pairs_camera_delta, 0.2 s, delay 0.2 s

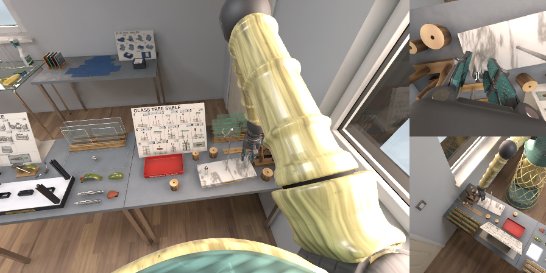R 233 108 1002, 1 70 71, -96 -21 21, 35. Base. Head -23 45. Camera 893, 0 -71 -70

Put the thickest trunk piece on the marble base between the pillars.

position x=+7 y=-45 z=-48 rotation rx=+1.0 ry=+1.0 rz=-0.3 | base forward=+0 left=+0 turn_left=+0.0 | head pan=+0.1 tilt=+0.0
